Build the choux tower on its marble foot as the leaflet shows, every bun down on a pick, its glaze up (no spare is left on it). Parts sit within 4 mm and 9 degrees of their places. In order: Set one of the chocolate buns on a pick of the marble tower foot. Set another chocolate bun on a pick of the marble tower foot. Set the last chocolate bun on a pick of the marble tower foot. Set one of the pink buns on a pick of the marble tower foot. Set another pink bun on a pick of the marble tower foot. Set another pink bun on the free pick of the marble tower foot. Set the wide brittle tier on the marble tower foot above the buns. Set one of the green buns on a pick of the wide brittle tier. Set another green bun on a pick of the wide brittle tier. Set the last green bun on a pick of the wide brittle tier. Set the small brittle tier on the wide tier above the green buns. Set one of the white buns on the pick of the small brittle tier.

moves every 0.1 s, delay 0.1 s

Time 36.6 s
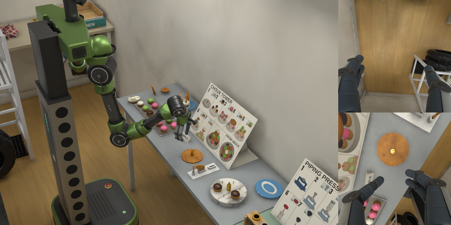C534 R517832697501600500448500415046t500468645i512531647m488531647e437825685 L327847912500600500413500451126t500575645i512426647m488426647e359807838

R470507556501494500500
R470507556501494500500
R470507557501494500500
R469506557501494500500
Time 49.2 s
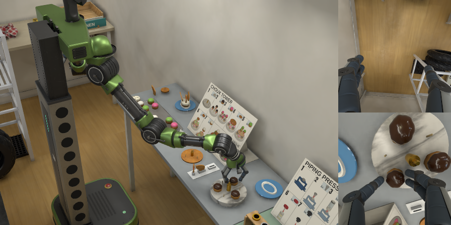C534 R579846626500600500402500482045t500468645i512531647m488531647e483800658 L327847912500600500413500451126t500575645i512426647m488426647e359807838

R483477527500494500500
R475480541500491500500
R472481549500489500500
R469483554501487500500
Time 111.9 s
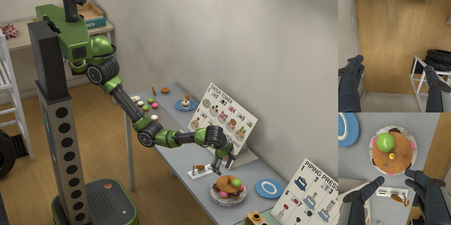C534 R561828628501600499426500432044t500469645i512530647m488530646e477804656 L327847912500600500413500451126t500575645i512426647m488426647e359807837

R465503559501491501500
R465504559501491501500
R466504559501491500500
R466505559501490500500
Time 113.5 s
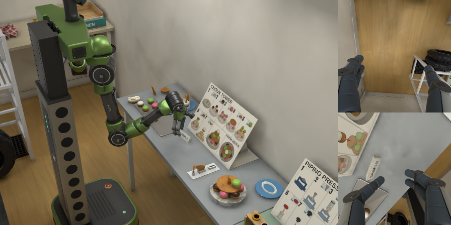C534 R512835712500600499464499407044t500469645i512530647m488530646e434826687 L327847912500600500413500451126t500575645i512426647m488426647e359807837

R466504557501490500500
R466505557501490500500
R467505557501491500500
R467504557501491501500
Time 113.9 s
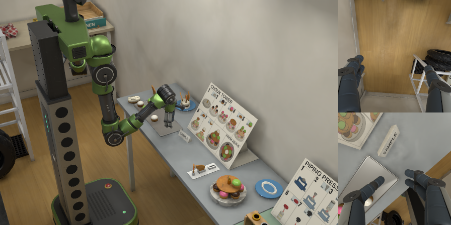C534 R500836733501600499476499403044t500469645i512530647m488530646e428826687 L327847912500600500413500451126t500575645i512426647m488426647e359807837

R467504557501491501500
R467505557501490500500
R467505558501490500500
R467505558501490500500
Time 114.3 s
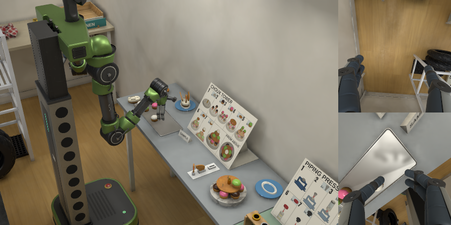C534 R487838754500600499488499401044t500469645i512530647m488530646e428826689 L327847912500600500413500451126t500575645i512426647m488426647e359807837

R467504558501491501500
R467504557501491501500
R467504558502491501500
R467505558502490500500
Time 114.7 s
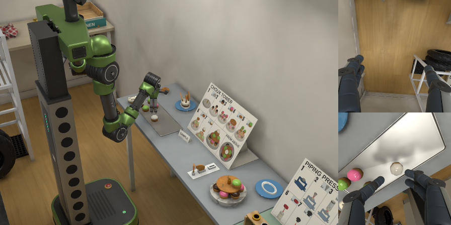C534 R475840775500600499499499400044t500469645i512530647m488530646e431825696 L327847912500600500413500451126t500575645i512426647m488426647e359807837

R468505556501490500500
R473505547501492500500
R479505536501494500500
R488503520
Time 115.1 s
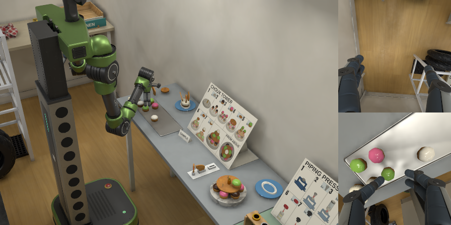C534 R465842793500600499510499400044t500469645i512530647m488530646e433824705 L327847912500600500413500451126t500575645i512426647m488426647e359807837

hold
hold
R500499499
hold
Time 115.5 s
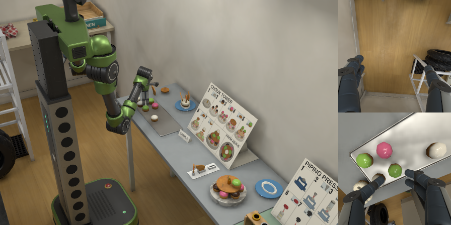C534 R464842795500600500511500401044t500469645i512530647m488530646e433823706 L327847912500600500413500451126t500575645i512426647m488426647e359807837

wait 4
R500499498
R500500497
hold
hold
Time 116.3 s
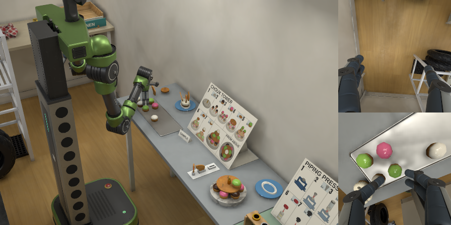C534 R464842795500600500511500401044t500469645i512530647m488530646e433823706 L327847912500600500413500451126t500575645i512426647m488426647e359807837

hold
R500510499
R499521498
R499526498
R499523498
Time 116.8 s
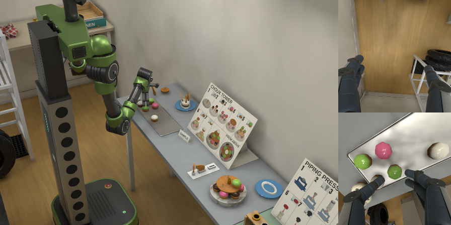C534 R464847794500600500511500401044t500469645i512530647m488530646e432824703 L327847912500600500413500451126t500575645i512426647m488426647e359807837

R500517499
R500513499
R500507499
hold
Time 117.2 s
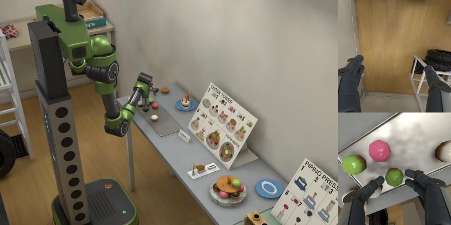C534 R464853794500600500511500401044t500469645i512530647m488530646e432824702 L327847912500600500413500451126t500575645i512426647m488426647e359807837

hold
hold
Rt500505500i500495500m500495500
hold
Ri500495500
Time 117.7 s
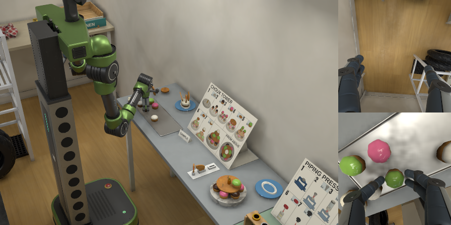C534 R464854794500600500511500401038t500472645i512527647m488527647e432824702 L327847912500600500413500451126t500575645i512426647m488426647e359807837

Rt500499500i500495500m500500501
Rt500501500i500499500m500499500
Rt500504499i500498499m500497499
R500493499i500499499
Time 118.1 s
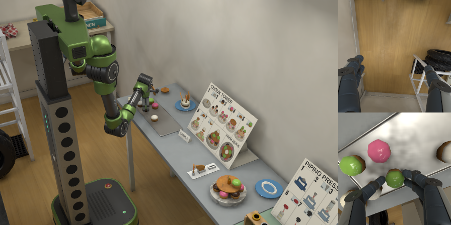C534 R464854794500600500511500401037t500472645i512525647m488526647e432824702 L327847912500600500413500451126t500575645i512426647m488426647e359807837

R500482499
R504474492500502500500i500498500
R510473478500506500500
R519475463500510500500
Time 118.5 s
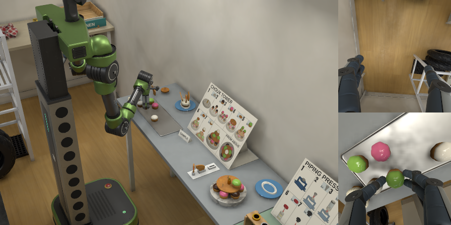C534 R465846792500600500508500400035t500473645i512525647m488526646e432824702 L327847912500600500413500451126t500575645i512426647m488426647e359807837

R525477451500513500500
R529479444500514500500
R530482441499515500500
R531485440499516500500
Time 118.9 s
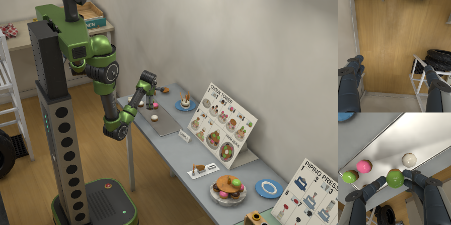C534 R475839774500600501492501400035t500474645i512525647m488526646e430825694 L327847912500600500413500451126t500575645i512426647m488426647e359807837

R531488440499516500500
R532491440499516500500
R532492439499515500500
R532493439499516500500
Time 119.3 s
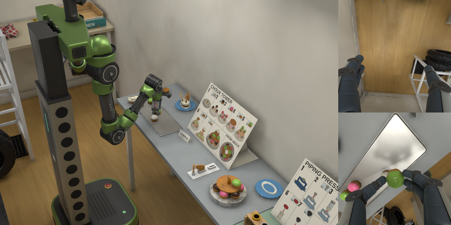C534 R487835753499600500472500404035t500474645i512525647m488526646e427826688 L327847912500600500413500451126t500575645i512426647m488426647e359807837

R532494439499516500500
R532495439499516499500
R532495439499515499500
R532495439500515499500
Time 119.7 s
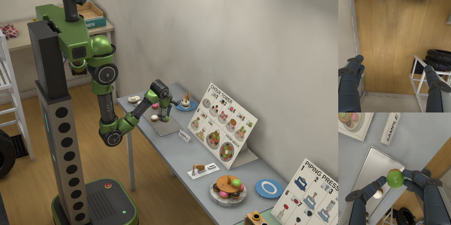C534 R498833732500600500454500411034t500474645i512525647m488526646e426826686 L327847912500600500413500451126t500575645i512426647m488426647e359807837

R533495438500516500500
R533495438499516500500
R533495438499516500500
R533494439499516500500
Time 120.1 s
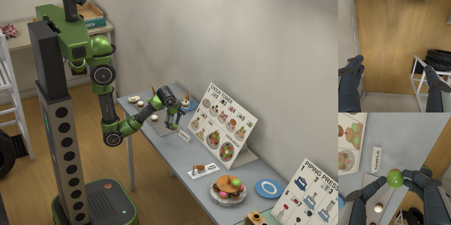C534 R510831710499600501438500422034t500474645i512525647m488526646e430826686 L327847912500600500413500451126t500575645i512426647m488426647e359807837

R533494439499516500500
R532494439499516499500
R532495438499515499500i500497499m500498500
R532495438499515499500
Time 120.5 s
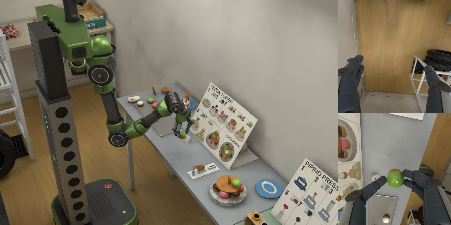C534 R522829689500600501424500435034t500474645i512525647m488525646e440825684 L327847912500600500413500451126t500575645i512426647m488426647e359807838

R533495439499515500500
R533494439499516500500
R533494439500516500500
R532494439500516499500
